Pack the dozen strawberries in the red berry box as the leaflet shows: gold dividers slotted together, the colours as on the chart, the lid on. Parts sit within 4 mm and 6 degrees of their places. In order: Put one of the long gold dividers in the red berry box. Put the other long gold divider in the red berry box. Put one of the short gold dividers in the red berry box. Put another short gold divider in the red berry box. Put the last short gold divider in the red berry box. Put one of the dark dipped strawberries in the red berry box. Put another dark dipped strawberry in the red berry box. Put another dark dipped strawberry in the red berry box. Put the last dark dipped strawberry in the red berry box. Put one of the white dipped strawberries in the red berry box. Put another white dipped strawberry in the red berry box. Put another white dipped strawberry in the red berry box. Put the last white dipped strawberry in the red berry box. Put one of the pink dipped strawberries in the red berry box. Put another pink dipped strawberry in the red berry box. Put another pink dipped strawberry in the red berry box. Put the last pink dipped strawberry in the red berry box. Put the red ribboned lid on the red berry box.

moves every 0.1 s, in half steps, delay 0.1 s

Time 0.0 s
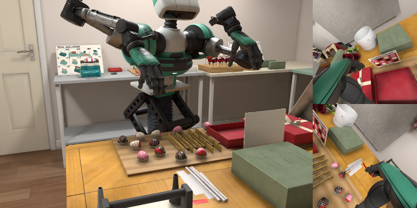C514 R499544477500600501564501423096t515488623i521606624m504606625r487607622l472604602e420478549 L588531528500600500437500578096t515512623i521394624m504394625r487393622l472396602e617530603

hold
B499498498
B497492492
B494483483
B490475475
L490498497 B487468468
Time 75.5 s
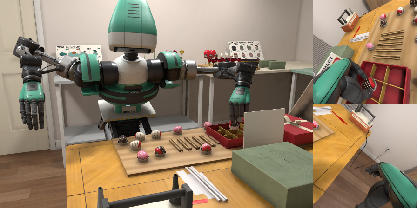C514 R402573481500600501535501406096t515488623i521606624m504606625r487607622l472604602e352516577 L580586516500600500544500590014t515474624i515433625m507456565r490458558l478459552e595550620

hold
hold
hold
L498510500
L498522500
L500532500
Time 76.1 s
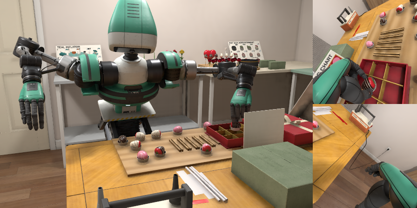C514 R402573481500600501535501406096t515488623i521606624m504606625r487607622l472604602e352516577 L581588516500600501544499590014t515474624i515433625m507456565r490458558l478459552e595550620

L500532500
L500528500
L498518500
L500508500
hold
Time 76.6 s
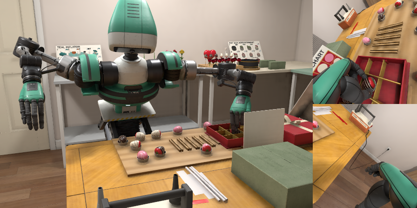C514 R402573481500600501535501406096t515488623i521606624m504606625r487607622l472604602e352516577 L581595516500600501544500590014t515474624i515433625m507456565r490458558l478459552e595551620

hold
hold
Lt500496499i501503499
L500496500t499500500i500501500
Lt500501500i500499500
L500494500t500502500i500499500
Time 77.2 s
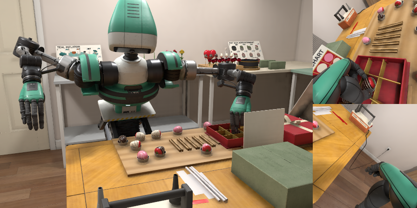C514 R402573481500600501535501406096t515488623i521606624m504606625r487607622l472604602e352516577 L581595516500600501544500590016t515475625i515432625m507456565r490458558l478459552e595551620

L498484500t500502500i500498500
L494466499500498500500t500502500
L466452483500484500500m500501505r500500503l500501502
L433450464500468500500m500500506r500501504l501503503e503494466
L401466448500452500500m499500506l500501505e503498444
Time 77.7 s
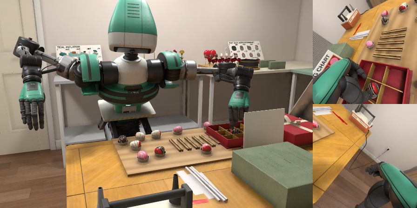C514 R402573481500600501535501406096t515488623i521606624m504606625r487607622l472604602e352516577 L575587513500600501534499594018t515477625i515430625m507457569r490458560l479460554e596550617

L386486439500444500500m500500502l500500504e499504418
L378498436500440502500m500500502r500500502
L378498434498438500500m500500502l500500502
L378500436498438500500r500500502
L378500434498438500500m500500502r500500502e443502346
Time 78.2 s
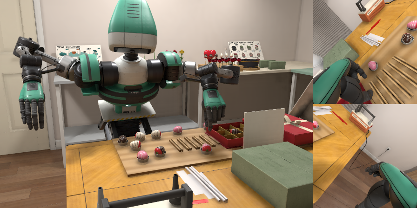C514 R402573481500600501535501406096t515488623i521606624m504606625r487607622l472604602e352516577 L545585497500600501483499599019t515477625i515430625m506457573r490459563l478461559e592552589

L378502434500438500500l501500501e421494344
L378500436500438500500r500500502e397492348
L378500438500440500500r500501501e378492360
L383504440500442498500r500501501e365492379
L401518448500452498500e376492410
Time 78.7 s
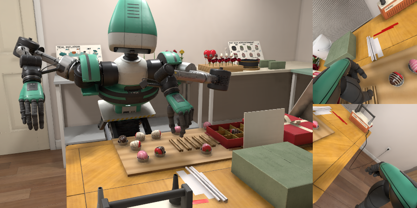C514 R402573481500600501535501406096t515488623i521606624m504606625r487607622l472604602e352517577 L515585481500600500436500576019t515477625i515430625m507457574r490460566l479461559e566551553

L425528462500462500500e403484444
L460532481500478500500e445492472
L485528493e479502490
L500518498
hold
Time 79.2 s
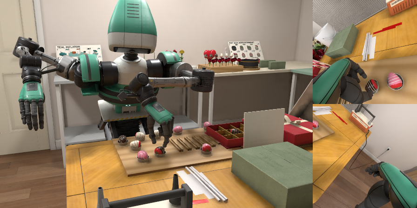C514 R402573481500600501535501406096t515488623i521606624m504606625r487607622l472604602e352517577 L505592476500600501423500564019t515477625i515430625m507457574r490460566l479461559e552550545

hold
L500500502
L500500502
L502510502
L502524502
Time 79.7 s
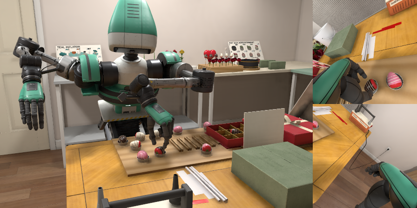C514 R402573481500600501535501406096t515488623i521606624m504606625r487607622l472604602e352517577 L505592476500600500423500564019t515477625i515430625m507457574r490460566l479461559e553550545

L502530504
hold
hold
L500498500
hold
Lt501496500i500502500
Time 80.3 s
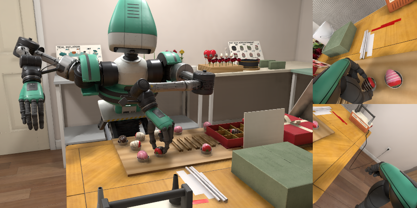C514 R402573481500600501535501406096t515488623i521606624m504606625r487607622l472604602e352517577 L505596476500600501423500564019t515477625i515430625m507457574r490460566l479461559e553552546

Lt501494500i500505500
hold
Lt500499500i500501500
Lt500495499i500505499m500500499r500500499l500500499
Lt500492498i501507498m500500497r500500497l500500497
L500496500
L500482500t501492498i501508498m500500497r500500497l501500497
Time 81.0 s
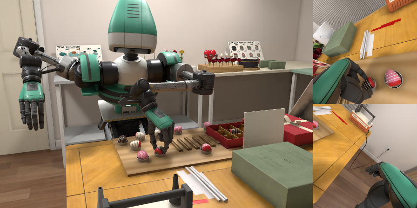C514 R402573481500600501535501406096t515488623i521606624m504606625r487607622l472604602e352517577 L505596476500600501423500564013t515473625i515433625m507456572r490460564l479461558e553552546

L504462504500502500500m500500497r500500497
L525442516500512500500m500500497r500500497l500499498
L551434532500522500500m500500497r500500497l500500498
L583454553500532500500e604480567
L604480565500540500500t500492498m500500497r499499498l500499498e625492596
